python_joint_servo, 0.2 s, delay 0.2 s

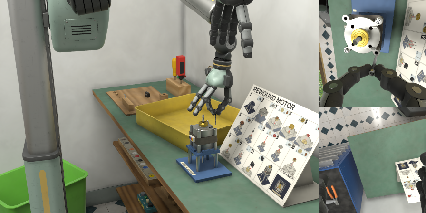R joints 8 133 -14 106 -73 40 13, 362 -560 1349, 0 0 -100, 0 100 0, 126, tips 0 -75 145, 23 74 147, 0 74 147, -23 74 147. L joints 89 -12 -112 67 -70 15 -4, 480 -118 1033, -12 -1 -99, 99 11 -12, 0, tips 0 9 145, 23 -87 141, 0 -7 147, -23 -87 141. Torso joints 936. Base. Camera 13 -1437 1528, 19 93 -32, 98 -21 -3
right.servo_j([0.138, 2.328, -0.248, 1.842, -1.273, 0.699, 0.229])
right.gripper.move(0.126)
right.move_thumb(0.000, -0.075, 0.145)
right.move_index(0.023, 0.074, 0.147)
right.move_middle(0.000, 0.074, 0.147)
right.move_ring(-0.023, 0.074, 0.147)
left.servo_j([1.560, -0.205, -1.954, 1.163, -1.219, 0.259, -0.062])
left.gripper.move(0.000)
left.move_thumb(0.000, 0.009, 0.145)
left.move_index(0.023, -0.087, 0.141)
left.move_middle(0.000, -0.007, 0.147)
left.move_ring(-0.023, -0.087, 0.141)
torso.move(0.936)
base.move(0.000, 0.000, 0.000)

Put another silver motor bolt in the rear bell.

right.servo_j([0.137, 2.327, -0.248, 1.841, -1.273, 0.699, 0.228])
left.servo_j([1.554, -0.208, -1.959, 1.151, -1.214, 0.262, -0.070])
left.move_thumb(0.000, 0.004, 0.142)
left.move_middle(0.000, 0.001, 0.143)
